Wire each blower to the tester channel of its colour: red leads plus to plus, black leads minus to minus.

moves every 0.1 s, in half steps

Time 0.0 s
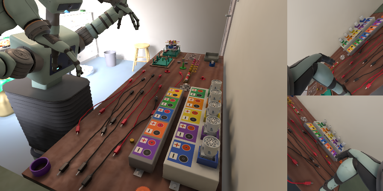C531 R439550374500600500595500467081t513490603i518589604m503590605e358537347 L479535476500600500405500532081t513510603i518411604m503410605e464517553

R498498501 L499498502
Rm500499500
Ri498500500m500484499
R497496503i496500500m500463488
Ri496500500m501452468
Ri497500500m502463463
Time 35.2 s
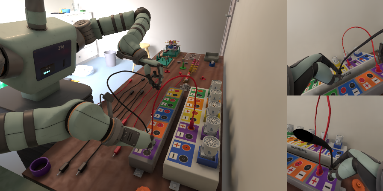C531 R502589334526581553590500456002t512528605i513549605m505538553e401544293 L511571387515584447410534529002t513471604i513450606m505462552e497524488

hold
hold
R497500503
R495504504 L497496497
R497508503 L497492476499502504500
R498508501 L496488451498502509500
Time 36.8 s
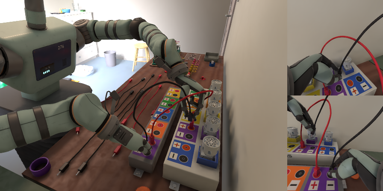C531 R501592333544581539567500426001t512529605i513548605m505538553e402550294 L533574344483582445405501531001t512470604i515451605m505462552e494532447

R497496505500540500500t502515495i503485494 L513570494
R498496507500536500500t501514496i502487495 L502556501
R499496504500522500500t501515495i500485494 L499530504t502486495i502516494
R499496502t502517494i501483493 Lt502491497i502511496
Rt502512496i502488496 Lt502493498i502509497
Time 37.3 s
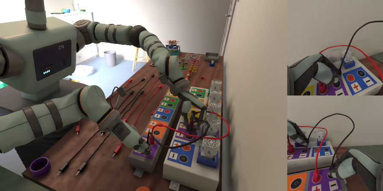C531 R501592334551581529550500413001t512529605i513548605m505538553e407554297 L534585343482581444405500531002t512471604i513451606m505462552e493539444

Rt501508497i501492497
Li501509497
hold
L495496506
L496496507
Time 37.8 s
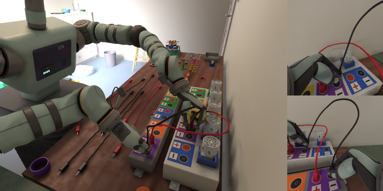C531 R501592333551581530550500413002t512528604i513549605m505538553e407554297 L534585343482581444405500531002t512472604i513451606m505462552e493539444

hold
hold
hold
hold
hold
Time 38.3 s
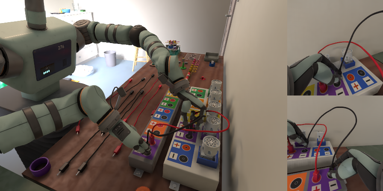C531 R501592333551581530550500413002t512528604i513549605m505538553e407554297 L534585343482581444405500531002t512472604i513451606m505462552e493539445

hold
hold
L495500506
L493502506
L495504506
L497504505
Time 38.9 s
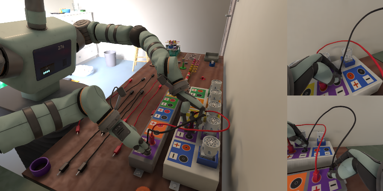C531 R501592333551581530550500413002t512528604i513549605m505538553e407554297 L534586344482581444405500531002t513472604i513451606m505462552e494539445

L498502509
L500500513
L500498515
L500498513
L501498510
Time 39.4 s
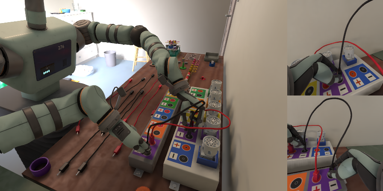C531 R501592334551581530550500413002t512528604i513549605m505538553e407554297 L535587346482581444405500531002t513472604i513451606m505462552e495539447

hold
hold
hold
hold
hold
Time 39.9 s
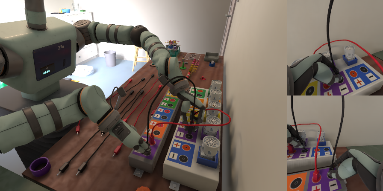C531 R501592333551581530550500413002t512528604i513549605m505538553e407554297 L535587346482581444405500531002t513472604i513451606m505462552e495540448

hold
hold
hold
hold
hold
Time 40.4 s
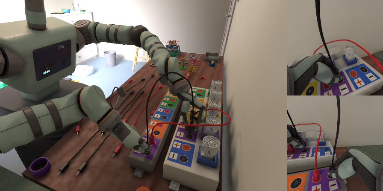C531 R501592334551581530550500413002t512528604i513549605m505538553e407554297 L535587346482581444405500531002t513472604i513451606m505462552e495540448

R499498502t501513496i502487495 L497500503t501487496i502513495m500500501
R499502502t502517494i503483493e505498503 L497502503t502483494i503517493
R499506502 L497506503i503518493
R499510502 L497510503t502483494
R499514502t502519493i504482492 L497514503t502481493i503519492
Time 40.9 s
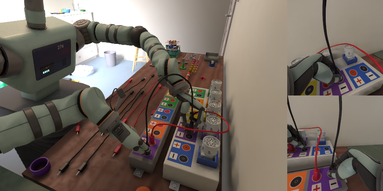C531 R501594334551581529550500413001t512529604i513548605m505538553e407554297 L534588346482581444405501531002t513471604i516452606m505462553e494540447

R499516502t502523491i504478489 L497518503t502477491i502522489
R501518502t503526489i505475487 L497520503t502474488i502526486
R501518502t503528487i506472484 L499520502t503471486i503529483m500500499
Rt503531484i506469481 Lt503469483i505532480
Rt503534481i507467478 L499516502t504466481i506535477
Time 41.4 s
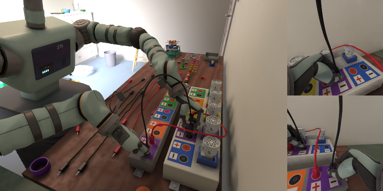C531 R501596334552580529550500413000t514530604i514548605m505538553e407555297 L534589346482580443405501531000t514469604i514451606m505462552e494542447

hold
hold
R501510504
hold
hold
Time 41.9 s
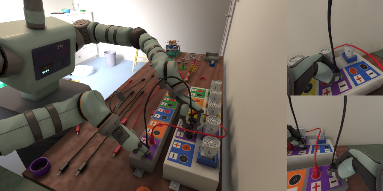C531 R501596334552580529550500413000t514530604i514548605m505538553e407555297 L534590346482581443405501531000t515469604i514452606m505462552e494542447

hold
hold
hold
L499514502
L499516502
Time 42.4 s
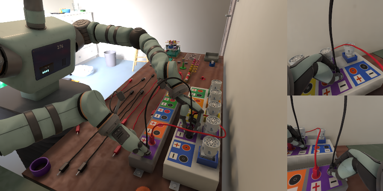C531 R501596334552580529550500413000t514530604i514548605m505538553e407555297 L534590346483581443405501531000t516470604i514452606m506462552e494542447

L497518503
L497518503
hold
hold
Rt502533482
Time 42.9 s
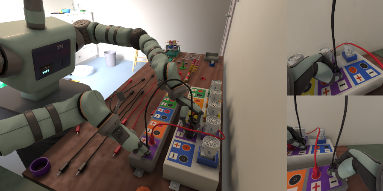C531 R501596334552580529550500413000t513530604i514548605m505538553e407555297 L534591346483581444405501531000t516469604i514451606m506462552e494543447

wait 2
R501504504t501523490i504476488 L497506505t502467482i507535478m500500501
R499500502t500506498i501494498 L497500503t500478490i504524488m500500503
R499498502t500499500i500501500 L497498503t498497498i500505497m500502505
R499494502t500499500i500501500 L498492507t497507500i499493499m500500506
R489480499t500498500i500501500 L500472521t497508500i499492499m500500504
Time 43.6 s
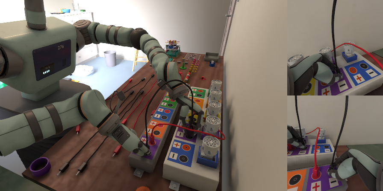C531 R501595334551581530550500413003t513528604i514550606m505538553e407555297 L534591346482581444405500531003t515472604i513450605m506464557e494542447

R479464494t500498500i499502500 L501446537t497508500i499492500m500500503
R468450491t500494500i499506500m500500502 L496424551t499504501i500496501m500500502e515450550
R461444489t500495500m500498504 L490410559m499500503
R463444488495492504500i500504500m500499506 L481406562502502501500i500501500
R470450490492484507500i500501500m500500503 L474408560506502500500m500500502
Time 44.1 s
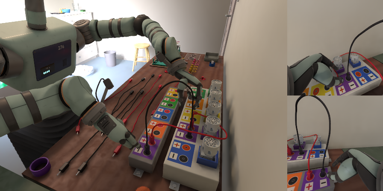C531 R493583330550582529552499414011t513523604i513556606m505536556e399545293 L533571359482581444405501531013t512478605i513443606m505463562e498528463

R472456491490480509500m500500502 L467416566510502497500
R472458491489480512500m500500502 L466428575513502496500
R474456495489478512500 L467444587515504495500e487450569
R474456495488478510500m500500502 L471456598517504495500
R474456495488478510500m500500502 L472468604518502497500
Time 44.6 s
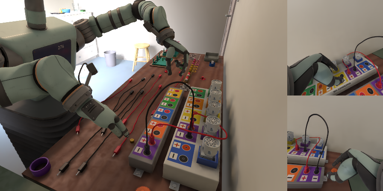C531 R485571328536589529568496426011t513522604i513556606m505536560e390534291 L525554381486588454406502533012t512478605i513444605m505463562e495514482

R472456496489478512500m500500502 L475478605518502497500
R472456496489478512500m500500502 L477484607517504495500
R472456498486478510500 L478486609517504495500
R472456498486478510500 L480488608518504497500
R473456500488478510500 L480492608518502497500
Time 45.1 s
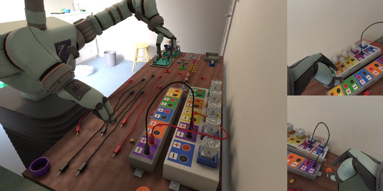C531 R477560326521595524582496443011t513522604i513556606m505536562e383526292 L520550410489594468406501535012t512478605i513444605m505463562e486510506

R473456502489478512500 L480494608517502495500
R475456505489478512500 L481494606517504495500
R482462516488478510500 L483496597518504497500
R488472524490480509500 L487498583516502497500
R495484518493488506500 L491498548
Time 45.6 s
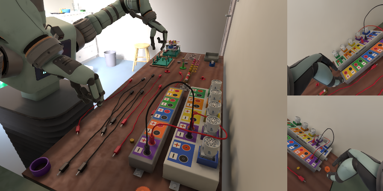C531 R471550329508598517592499461011t513522604i513556606m505536562e383522293 L515550437493598483407500537012t512478605i513444605m505463562e473511525

L496498516
hold
hold
hold
hold
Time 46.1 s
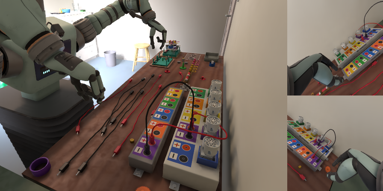C531 R471550330507598516593500463011t513522604i513556606m505536562e384522293 L515550439493598484407500537012t512478605i513444605m505463562e472511526

hold
hold
hold
B499503500
B496513500
B491526499
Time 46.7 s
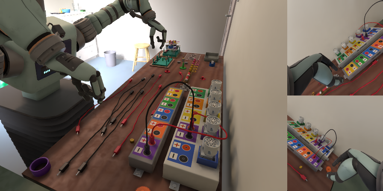C531 R471550332507598517593500463011t513522604i513556606m505536562e384522295 L515550441493599485407499537012t512478605i513444605m505463562e472511528

L500498513 B486539499
B483548499
B481554499
B481555500
B482552500
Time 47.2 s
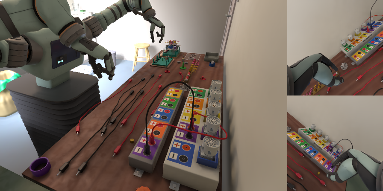C531 R472549363507599516593500462011t513522604i513556606m505536562e385522323 L517550472493598484407500537012t512478605i513444605m505463562e474511556

B485545499
B488535499
B492523500
B496510500
hold
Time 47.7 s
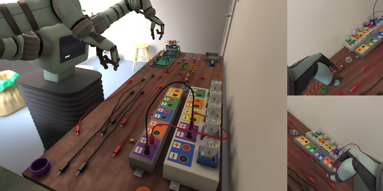C531 R473549378507599516593500462011t513522604i513556606m505536562e385522340 L517550486493598484407500538012t512478605i513444605m505463562e475511572

hold
hold
hold
hold
hold
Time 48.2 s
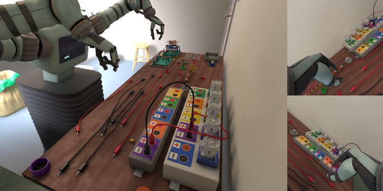C531 R473550377507599516593500462011t513522604i513556606m505536562e385522340 L517550486493598484407500538012t512478605i513444605m505463562e475511572

hold
hold
R515506514488496501500 L521508506510494499500
R532512532474492504500 L546518514522488498500
R541516540468490505500 L559528516528484496500
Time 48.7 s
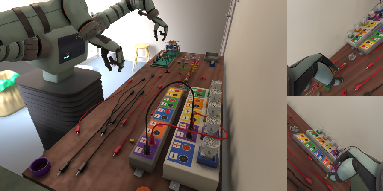C531 R477552380504600504594497466011t513522604i513556606m505536562e393523340 L524553487495600494405497532012t512478605i513444605m505463562e478511569

R541518540468488505500 L563534517530482495500
R539518541468488505500 L561536515530482495500
R537518541466490506500 L557538516532482495500
R537518539468490505500 L555542515531482493500
R539520539468488505500 L554546513531482493500
